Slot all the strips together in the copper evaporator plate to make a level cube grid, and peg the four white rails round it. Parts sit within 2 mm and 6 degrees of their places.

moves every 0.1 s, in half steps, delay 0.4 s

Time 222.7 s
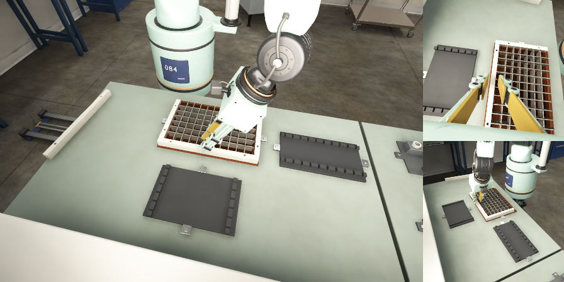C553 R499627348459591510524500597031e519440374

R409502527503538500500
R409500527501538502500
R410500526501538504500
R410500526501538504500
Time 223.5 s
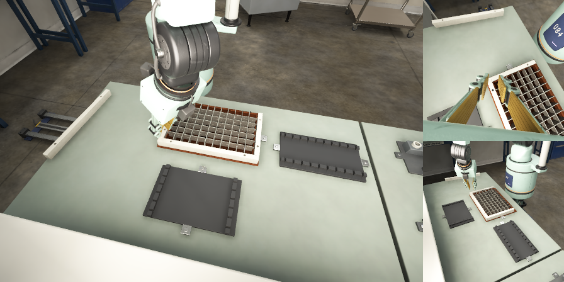C553 R463624358471591530570499571031e485435370

R410500526501538504500
R410500526502538503500
R410500526501536502500
R409500524500536503500
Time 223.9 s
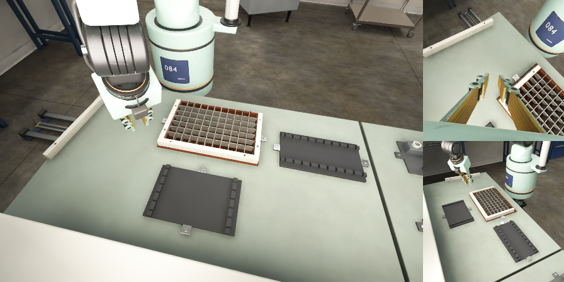C553 R444623363481591537587499549031e465435370

R410500526501536504500
R410500526501536504500
R409500524501538504500
R410500526500538503500
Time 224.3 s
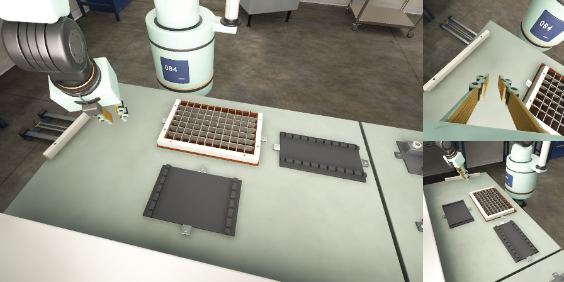C553 R425624369492591541598498522031e444435372

R412502524500536503500
R419508524501532502500
R431514519502528503500
R453520512501518504500
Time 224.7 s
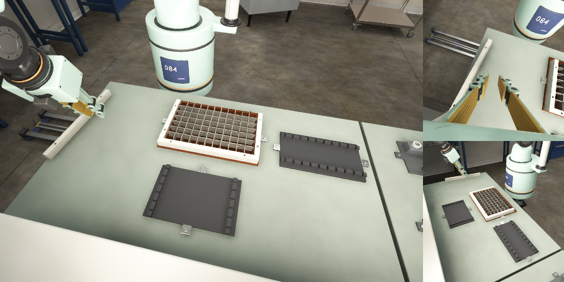C553 R406623374504591542600499493031e424437377

R477522506501508504500
R493520501
R499514498
hold
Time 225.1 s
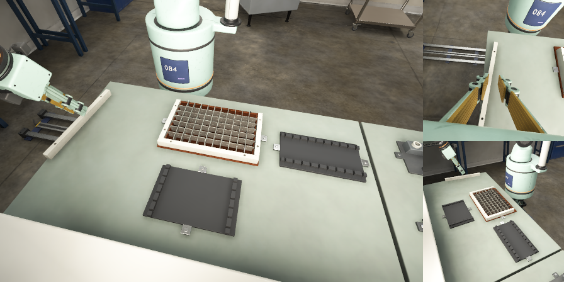C553 R389625379514590540595498470031e406440383

hold
R500500500
hold
R500502500
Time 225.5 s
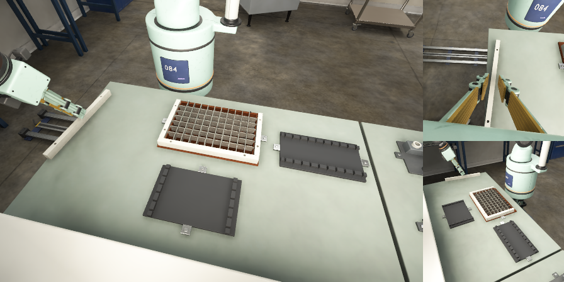C553 R388629379514590541595499469031e402444382

R501510502
R502520506
R501524504
R501520502
R500512500
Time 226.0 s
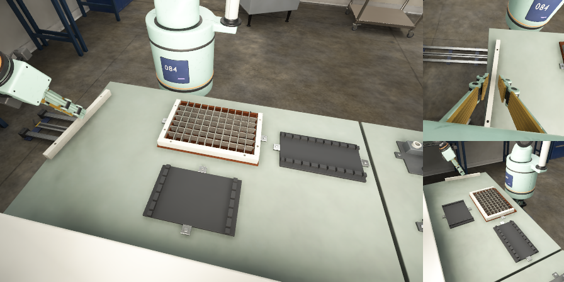C553 R388629379513590540595500469031e402443382

R500504500
hold
R499500498500500500470
R500500500
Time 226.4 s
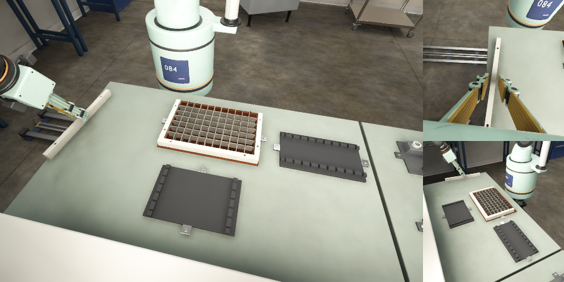C553 R388633380513590541595500469031e401446380

hold
hold
hold
hold
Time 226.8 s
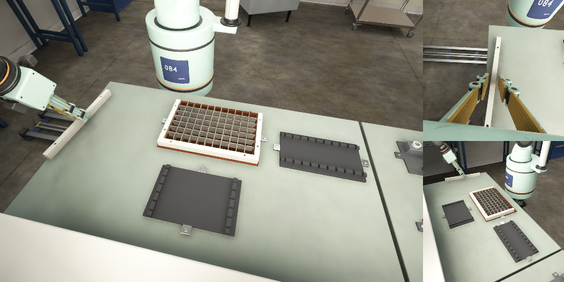C553 R388634380513590541595500469031e400447379

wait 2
R500478500
R504456499
R525440503500492500500
R550444508500480500500
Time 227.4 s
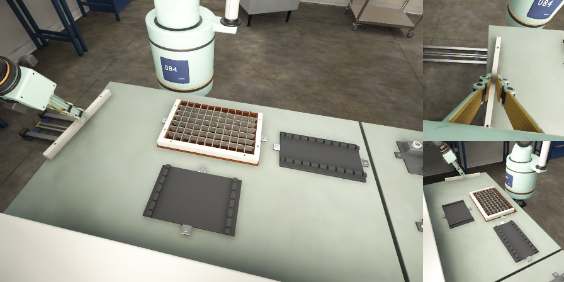C553 R388634380513590541595500469015e400447379

R580456513502470499500
R594474515502464499500
R601488514502462499500
R602492516503462498500
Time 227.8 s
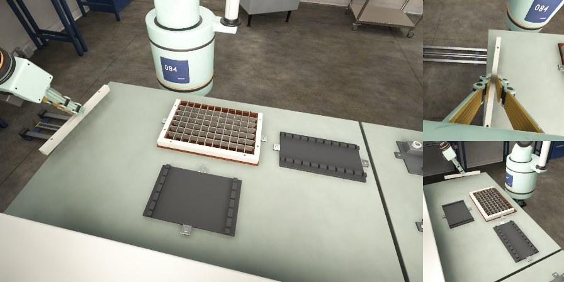C553 R390627380512591540596500471015e405441383

R602494516502462496500
R602498516502462496500
R601500517502464496500
R598500514502464496500
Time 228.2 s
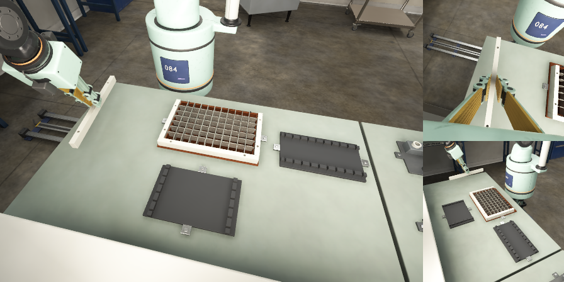C553 R408620383501591542600501496015e424432383

R595500513501466494500
R594500515501466494500
R591500514502468496500
R590502513502468496500
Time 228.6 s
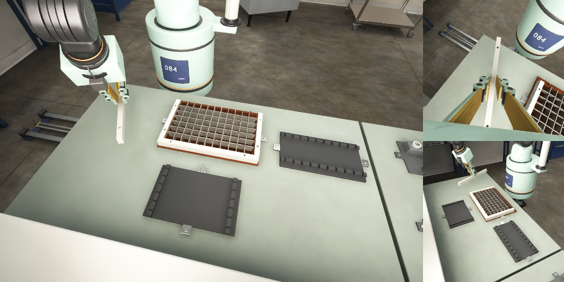C553 R429619386488591541597502525015e446428379

R587502513502468496500
R587500513502468496500
R587500513502470496500
R587500513502470496500
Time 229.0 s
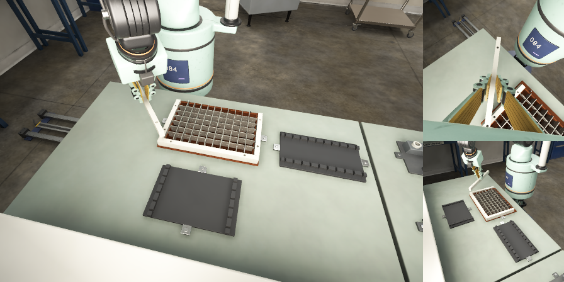C553 R449619389478590536587502549015e468426379

R584502512501470494500
R584502512501468494500
R584502512502468496500
R586500511502470496500
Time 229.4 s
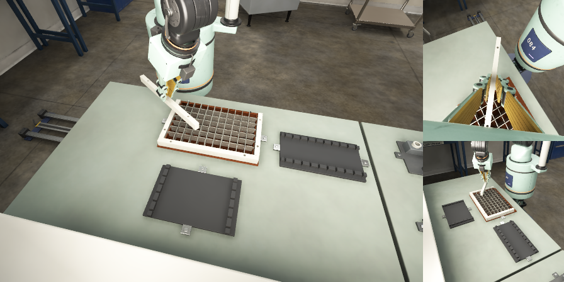C553 R467619392469590530573501569015e490426382

R587500513502470496500
R587502513502468496500
R586508511502468496500
R580512510503470498500
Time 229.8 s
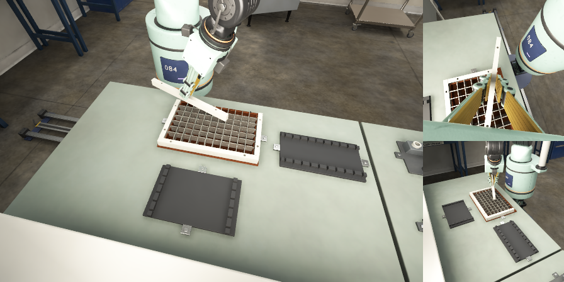C553 R485619395463590522554501584015e511426388

R557518508503480498500
R534522504500490497500
R514520499501496494500
R504512499
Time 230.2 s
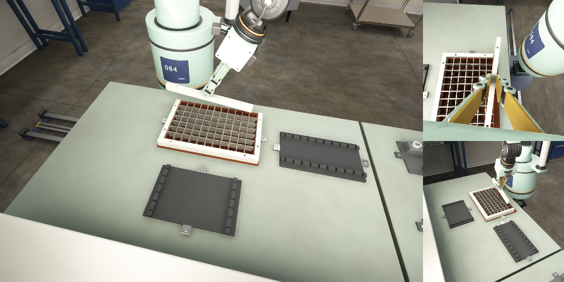C553 R503620397459590513532501595015e529426398

R499506498
R500504500
R500504500
hold
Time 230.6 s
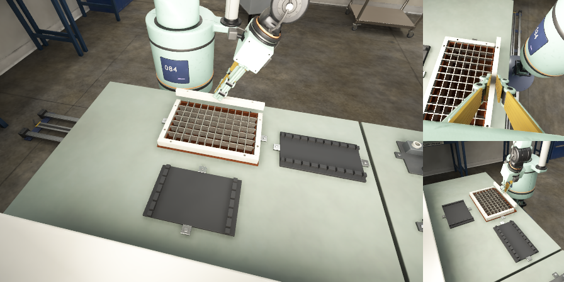C553 R512623398458590509522500598015e539430400

hold
hold
hold
R500500500500500503500
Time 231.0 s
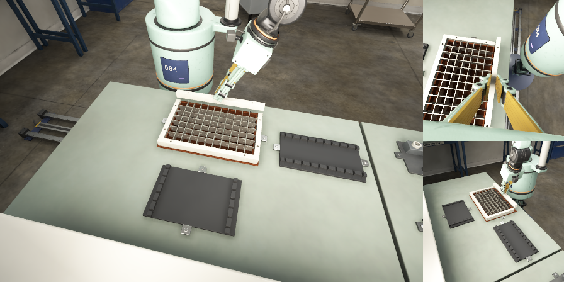C553 R512624398460591510522500598015e538430399

R500500500501498504500
R502504499
R500508500
R500510500
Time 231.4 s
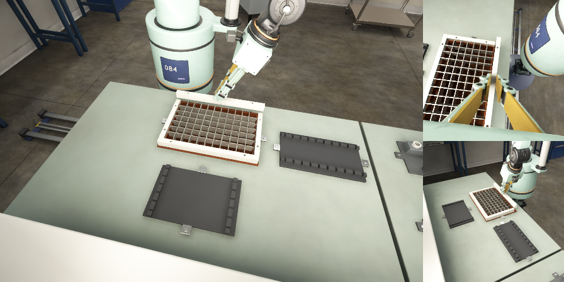C553 R512625398459591509522500598015e539430399

R500510500
R500510500
R500510500
R500510500
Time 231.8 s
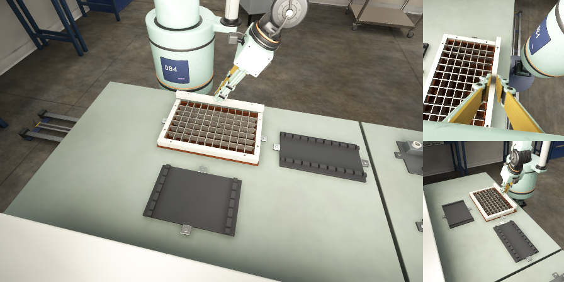C553 R512626398458590510521500598015e541432398

R500510500
R500510500
R500508500
R500510500
